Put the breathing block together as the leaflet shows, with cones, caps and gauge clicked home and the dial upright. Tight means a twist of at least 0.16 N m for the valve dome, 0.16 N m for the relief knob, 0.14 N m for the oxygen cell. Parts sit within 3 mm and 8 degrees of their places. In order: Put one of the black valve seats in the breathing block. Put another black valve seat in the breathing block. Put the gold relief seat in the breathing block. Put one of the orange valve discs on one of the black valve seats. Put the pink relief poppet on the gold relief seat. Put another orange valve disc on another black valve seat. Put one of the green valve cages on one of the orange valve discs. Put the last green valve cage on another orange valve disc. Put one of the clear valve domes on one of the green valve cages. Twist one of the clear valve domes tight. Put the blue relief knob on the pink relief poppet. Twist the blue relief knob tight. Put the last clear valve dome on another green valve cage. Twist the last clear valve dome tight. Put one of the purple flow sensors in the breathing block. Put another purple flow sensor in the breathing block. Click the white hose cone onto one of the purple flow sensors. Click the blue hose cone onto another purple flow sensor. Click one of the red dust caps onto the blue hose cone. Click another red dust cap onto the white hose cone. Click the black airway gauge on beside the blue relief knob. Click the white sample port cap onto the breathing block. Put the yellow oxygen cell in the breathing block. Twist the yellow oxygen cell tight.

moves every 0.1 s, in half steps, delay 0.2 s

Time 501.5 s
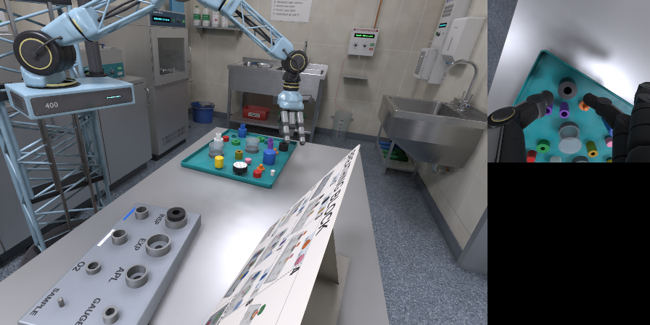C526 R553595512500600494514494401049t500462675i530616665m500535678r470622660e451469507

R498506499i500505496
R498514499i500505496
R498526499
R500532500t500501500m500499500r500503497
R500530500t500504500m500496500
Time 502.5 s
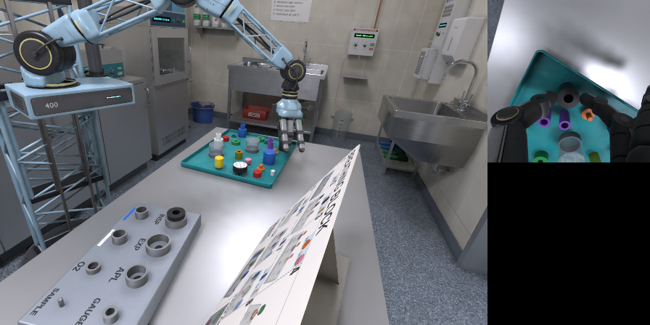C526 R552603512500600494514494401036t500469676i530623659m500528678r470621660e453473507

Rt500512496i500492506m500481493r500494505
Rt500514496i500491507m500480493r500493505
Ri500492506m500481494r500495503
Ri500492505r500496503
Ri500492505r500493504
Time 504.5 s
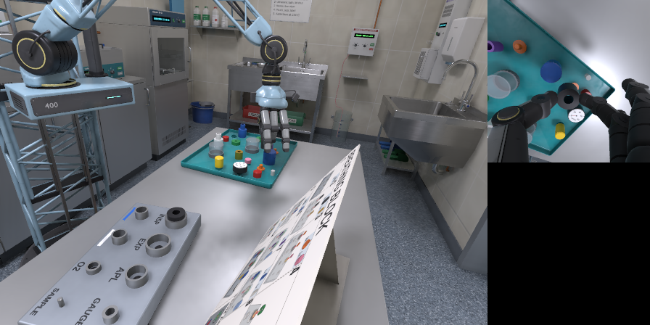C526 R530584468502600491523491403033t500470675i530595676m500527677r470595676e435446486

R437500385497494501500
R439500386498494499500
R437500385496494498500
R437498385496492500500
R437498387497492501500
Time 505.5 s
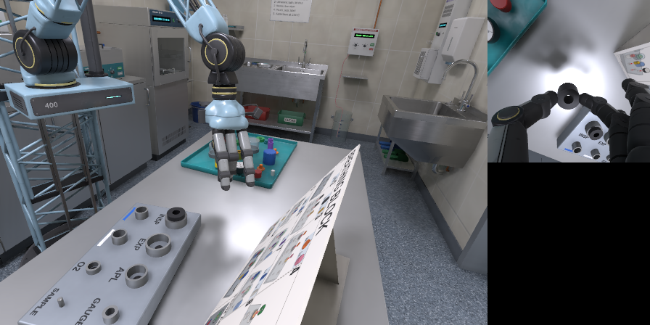C526 R496584406505599486537485408033t500470675i530595676m500527677r470595676e418437457

R437500385496494498500e459504433
R437500385498494499500e460506436
R437500385498492499500
R438500390498492499500
R443500398498494499500
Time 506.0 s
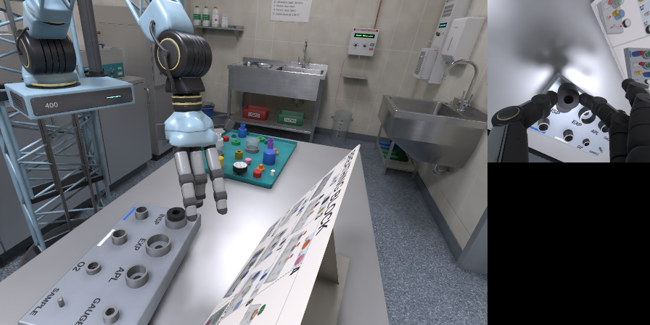C526 R482584379507599485542483411033t500470675i530595676m500527677r470595676e408437440

R456506419498496499500
R470512446
R486516472500498500500
R495516491
R500514500
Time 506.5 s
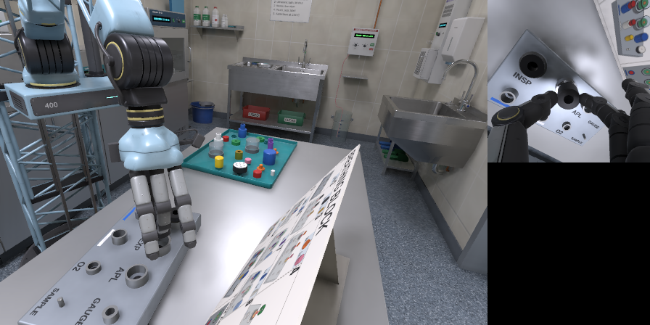C526 R469586355509598484546482413033t500470675i530595676m500527677r470595676e400441427

hold
hold
hold
R498504499
R497510501
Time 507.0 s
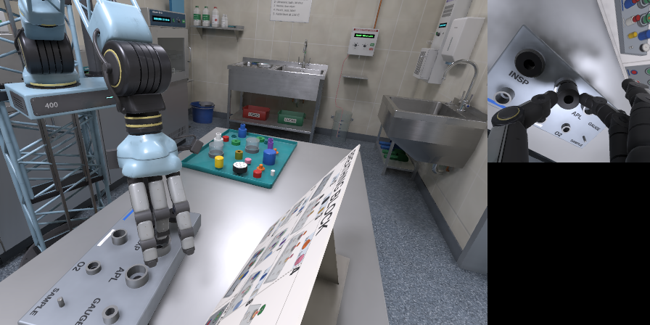C526 R469588354509598485547482413033t500470675i530595676m500527677r470595676e401442425

R497510503
hold
R500500500505500504500
R502502496510500506500
R503506493516500509500
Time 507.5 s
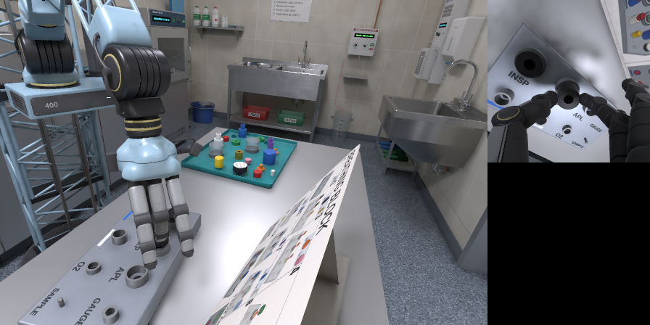C526 R469589355508598485547483413033t500470675i530595676m500527677r470595676e401443425

R503506493516500509500
hold
R503504499
hold
hold
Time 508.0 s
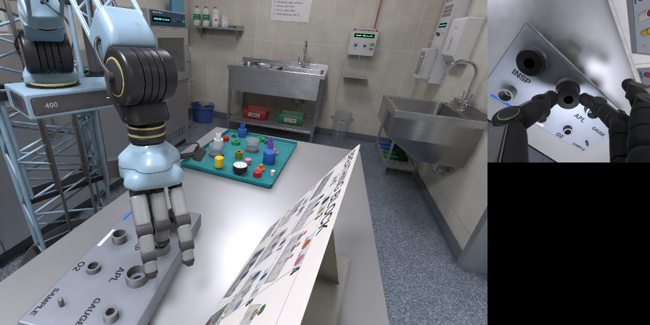C526 R469590354502600495547494412033t500470675i530595676m500527677r470595676e402448420

R500496500
R500490500
R500484500
R500484500
R500490500
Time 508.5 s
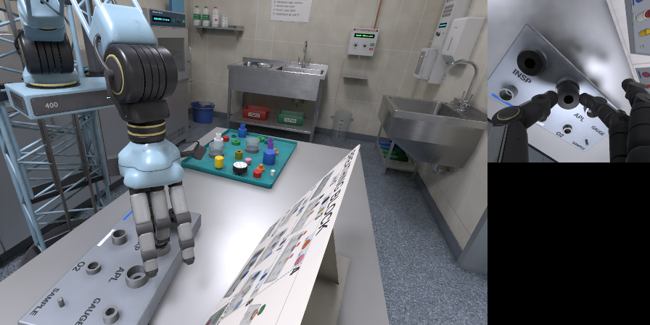C526 R469589354502600495547494412033t500470675i530595676m500527677r470595676e402447420

R500496500
hold
hold
R498504504487500495500
R500510506478500491500
R498508510482500492500
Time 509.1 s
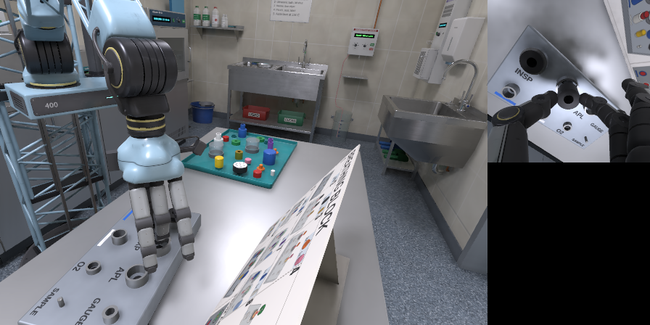C526 R469587354502600495547494412033t500470675i530595676m500527677r470595676e401446421

R498508504
R496506498
R497504503
R499500502505500504500
R502504496512500507500
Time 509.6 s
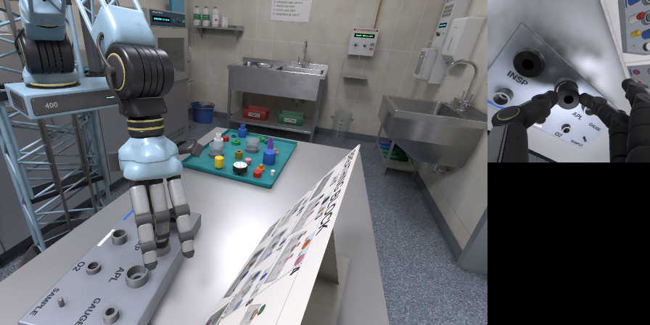C526 R469590354507598484547483413033t500470675i530595676m500527677r470595676e402443426

R503506493517500507500
R503506493516500504500
R503504497510500502500
hold
hold
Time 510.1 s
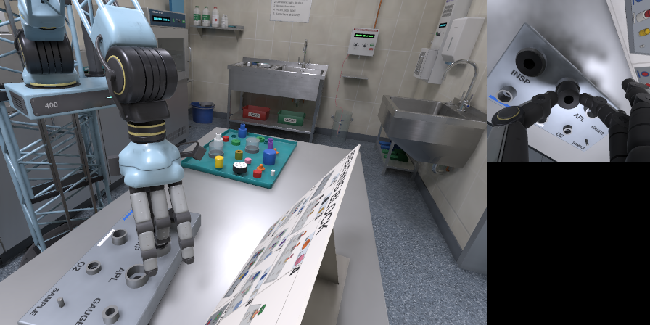C526 R469590354503600493547493412033t500470675i530595676m500527677r470595676e402447421

hold
R502496501
R500490500
R500486500
R500484500
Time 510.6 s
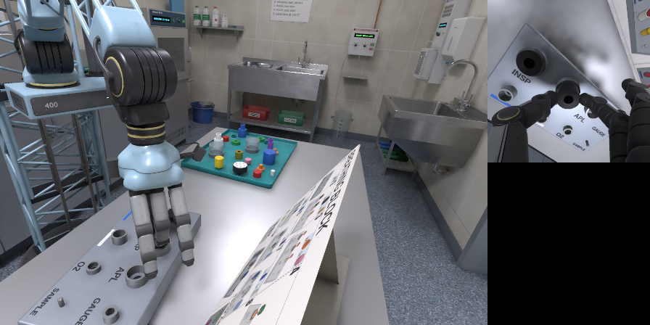C526 R469590354502600495547494412033t500470675i530595676m500527677r470595676e402448420

R500488500
hold
hold
hold
R500504504486500496500
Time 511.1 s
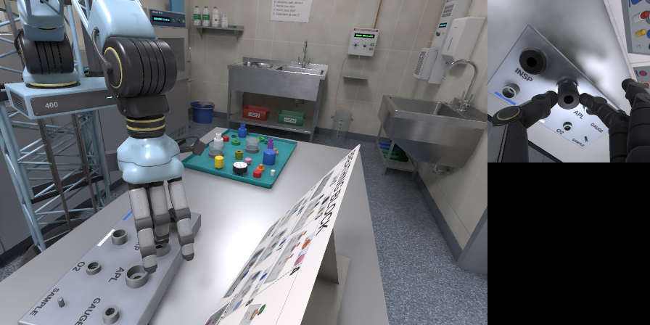C526 R469587354502600495547494412033t500470675i530595676m500527677r470595676e401446421

R501508509477500493500
R500508511482500492500
R498508504
R496508498498500499500
R498504504
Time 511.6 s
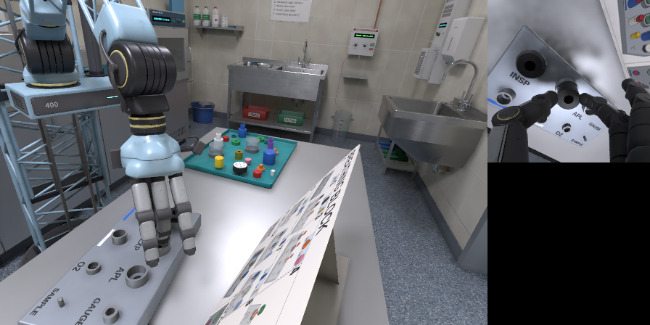C526 R469589355507598484547483413033t500470675i530595676m500527677r470595676e403443426

R500500504505500504500
R502502496512500507500
R501506492517500507500
R501506492516500504500
R502504496510500502500
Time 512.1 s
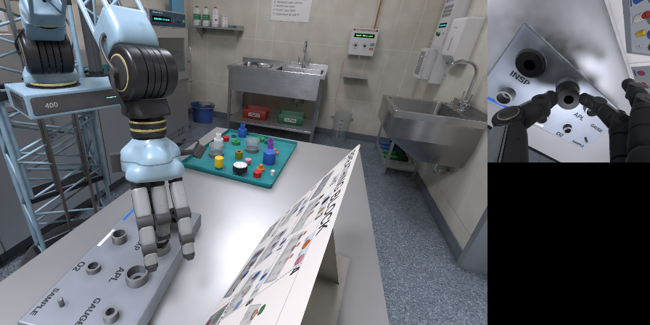C526 R469590354503599489547489413033t500471675i530595676m500527677r470595676e403445425

hold
hold
R498502499
R496502498
R496502498
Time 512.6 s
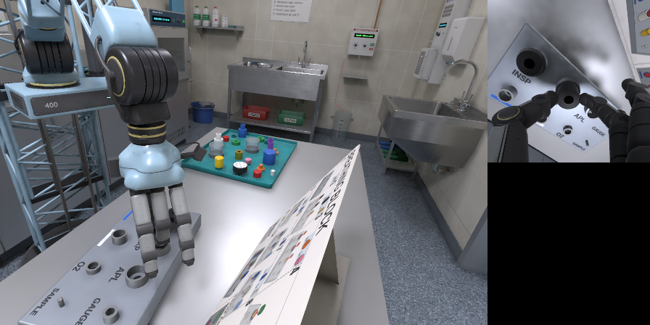C526 R469590354502600495547494412033t500471675i530595676m500527677r470595676e403448420

R498502499
R500504500
R502504501
hold
hold
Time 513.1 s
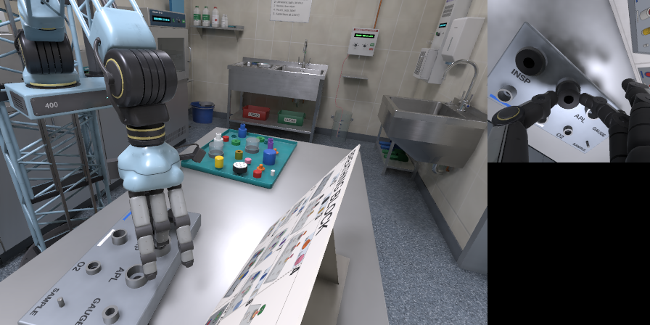C526 R469591354502600495547494412033t500471675i530595676m500527677r470595676e402448420

R500498500
hold
hold
R500504500
R500508500
R500510500
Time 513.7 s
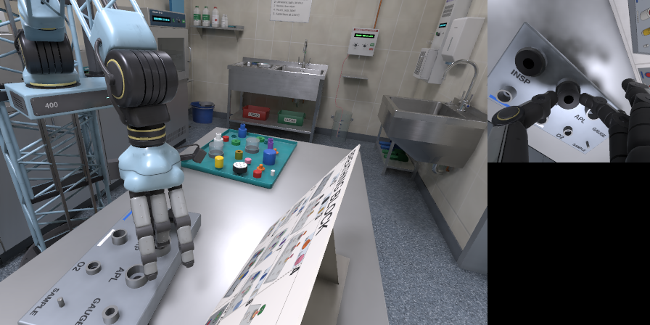C526 R469591354502600495547494412033t500471675i530595676m500527677r470595676e403448420

R500510500t500509498m500485496
Rt500503499m500495499
R500504500t500499500m500501500
hold
Rt500499500
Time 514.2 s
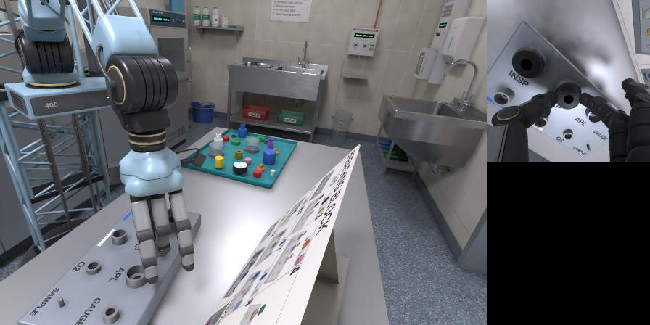C526 R469593354502600495547494412034t500470675i530595676m500527678r470595676e403449419

Rm500500499
Rt500497500m500502500
Rt500495500m500504500
hold
Ri500512494m500503500r500512494
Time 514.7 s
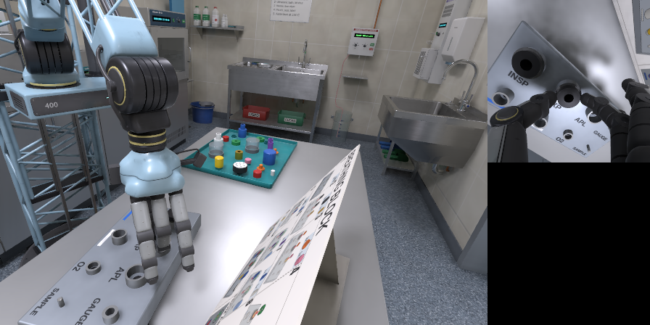C526 R469593354502600495547494412039t500467675i530595676m500530678r470595676e403449419

R500498500i500519490r500517491
R500488500i500518489r500517490
R501476503t500501500i500519485m500499500r500520485
R504466517i500512490m500501500e486480512
R510462534t500503499i500511491m500495499r500508493e487472521
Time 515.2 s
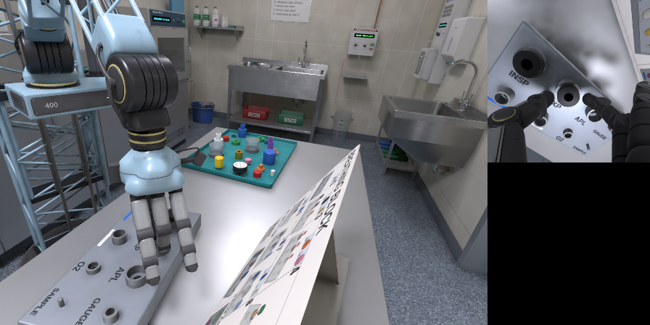C526 R469592354502600495547494412047t500464675i530613667m500534678r470612667e403449420

R518474566500496500500t500501500i500507493m500499500r500503497e500470537
R528490594500494500500t500500501m500501500
R535500614500494500500t500505500i500501499m500494499r500499501
R536498617500494500500t500500501i500504497m500500501r500501499
R534500620502494501500t500501500m500499500
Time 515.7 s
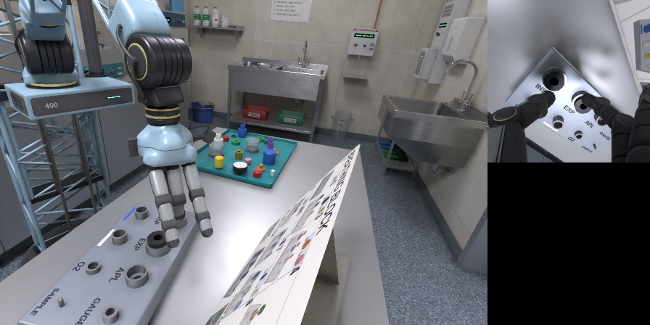C526 R473586369503600494550494413044t500465676i530620661m500532677r470624657e402442427

R536500621502494501500t500507498i500501499m500492498r500497502
R536500621500494500500t500501500i500502498m500500501r500501500
R536498621500494500500i500501499m500502501
R535500623500494500500
R536500621500494500500
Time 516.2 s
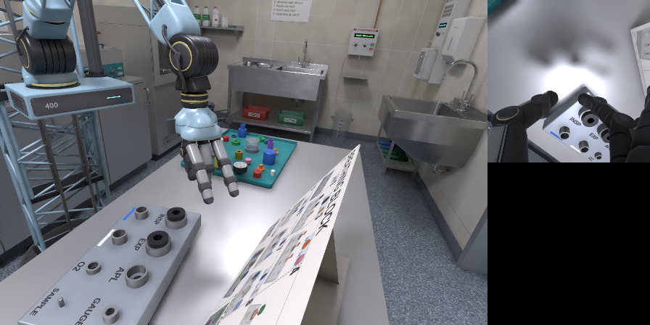C526 R482586400503600494554493416035t500470675i530624658m500527677r470624658e407435443

R536500621502494501500
R536500621502494501500
R537500619500494500500
R536500621501494498500e518494551
R534500620501494498500e517498548
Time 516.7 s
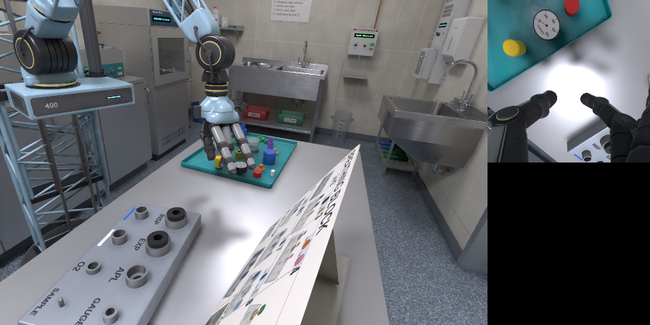C526 R492586432503600494558493419039t500468676i530624657m500530678r470625657e413432458

R534500620500494500500
R536500621500494500500
R536500621500494500500
R533500613502494501500
R530504604502494501500
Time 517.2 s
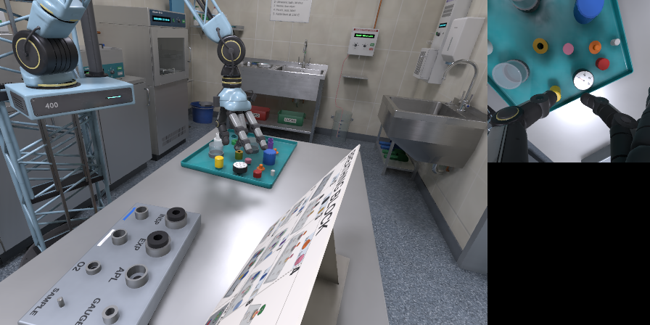C526 R500586460504600494562493422039t500468676i530624657m500530678r470625657e418432473

R524522577501496498500
R515540547
R507542520
R502532505
R497516501
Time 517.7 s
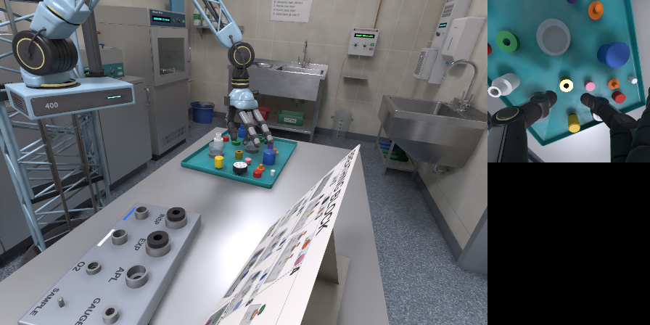C526 R507591484504600494565493424039t500468676i530624657m500530678r470625657e425436485

hold
hold
hold
R501506498
R501514498
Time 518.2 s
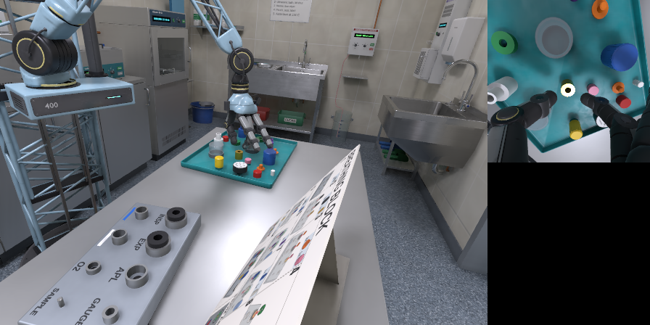C526 R506594484504600494565493424039t500468676i530624657m500530678r470625657e427438485

R501526498
R500532500t500502500m500498500
R500532500t500505500m500495500
R500524500t500508500m500492500
R500516500t500510500m500490500
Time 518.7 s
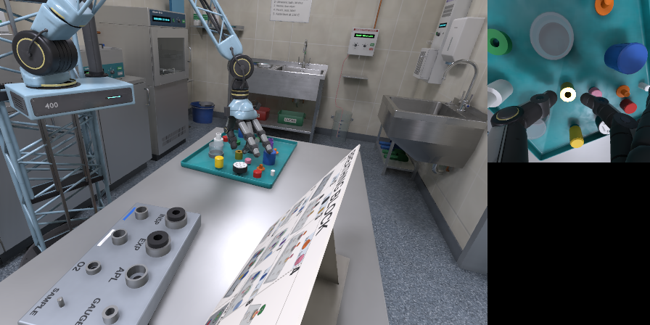C526 R507600484504600494565493424037t500469676i530624657m500529678r470625657e430440485

R500508500t500503499i500499501m500495499r500499501
R498504499t500506498i500495504m500489496r500494505
Rt500511495i500493506m500481492r500493506
Rt500512495i500492506m500481492r500493506
Rt500513496i500492506m500480493r500492506
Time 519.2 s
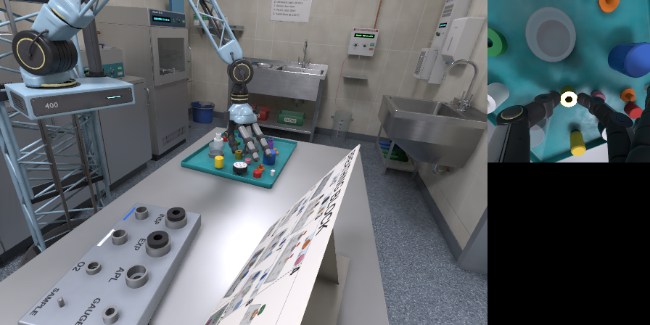C526 R507603484505600494565493424024t500475675i530622660m500523678r470622659e432442485

R501500498i500492506r500492506
Ri500492505r500492506
R500498500i500492505r500492505
R500490500i500492505r500492505
R498474499i500492505
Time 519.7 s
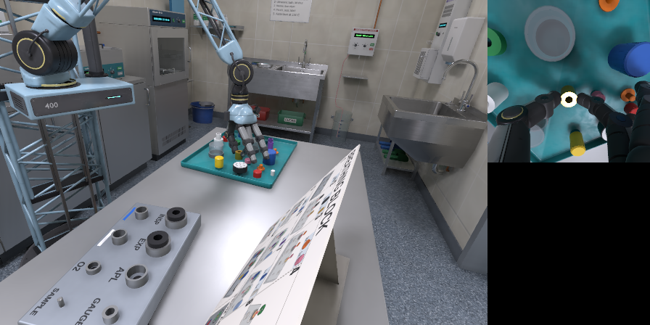C526 R507603484504600494565493424023t500476675i530611668m500522677r470612668e432442485

R497444492i500492505r500494503
R494422482
R487418453r500496502
R478432424498500499500i500499500r500495502
R469460394496500498500e458472450
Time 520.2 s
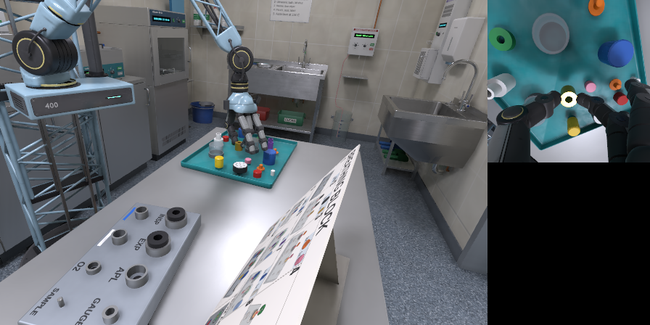C526 R506591482505600494565492424023t500476675i530599675m500522678r470600674e426437484

R464484379
R463498372498500499500i500498501r500498501
R463500370496500498500
R463498372
R463498372497500497500
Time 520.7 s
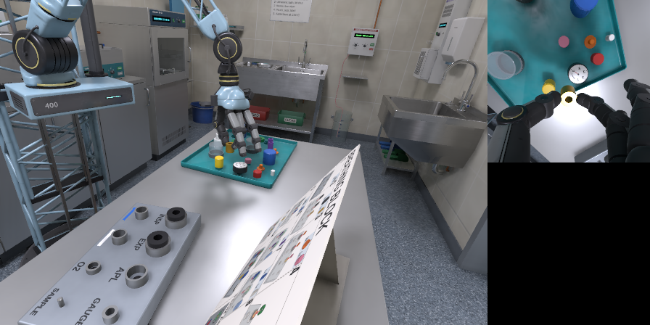C526 R499584456506600492565490425023t500476675i530598675m500522678r470596676e416430472

R463500372497500497500
R461500371494500498500
R462500374494500498500
R463500372
R463498372497502497500
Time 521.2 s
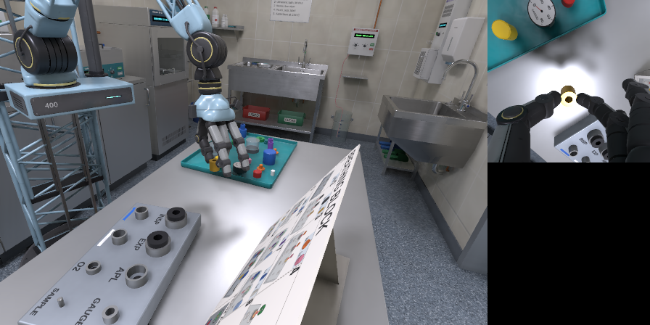C526 R489584423508599490565487425023t500476675i530596676m500522678r470595676e409430457

R463498372497500497500
R464498374495500496500
R463498372e469520433
R463500372496500498500
R463500372496500498500
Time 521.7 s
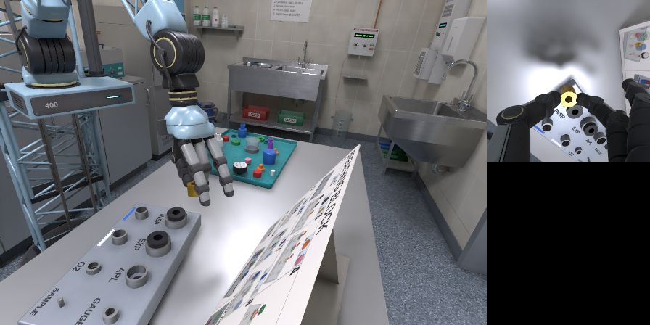C526 R480584389511599487565483426023t500476675i530596676m500522678r470595676e403433441

R462500374495500496500
R464498374
R463498376496500498500
R468500385
R473506413
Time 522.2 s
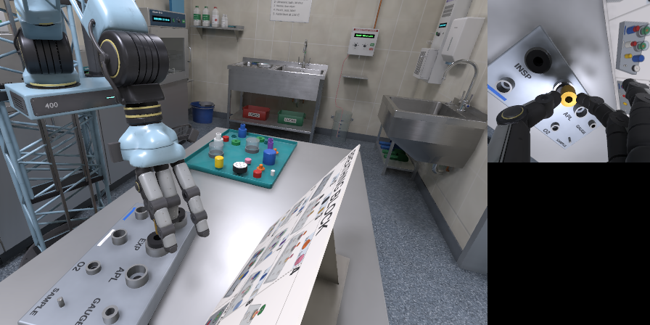C526 R470584353513598485564480426023t500476675i530596676m500522678r470595676e395440424

R482512440
R491516470
R498516490
R500510500
hold
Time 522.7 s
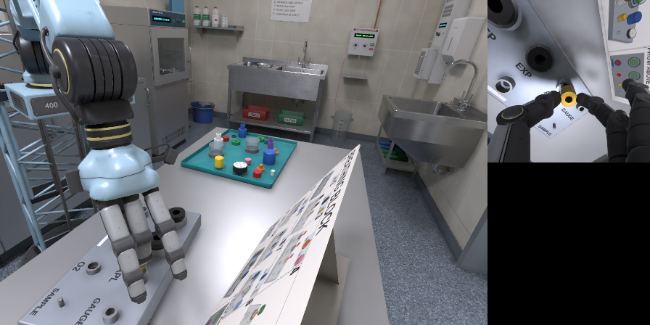C526 R465587335513598484564480426023t500476675i530596676m500522678r470595676e392448413

hold
R498506499
R497512501
R497510503
R497504503502500501500
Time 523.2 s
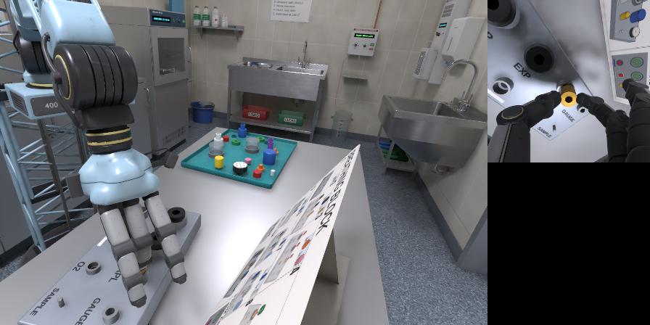C526 R465589335513598484564479426023t500476675i530596676m500522678r470595676e393449412

R500500500507500505500
R503502497511500509500
R507506494514500512500
R505504493514500512500
R503502497510500508500
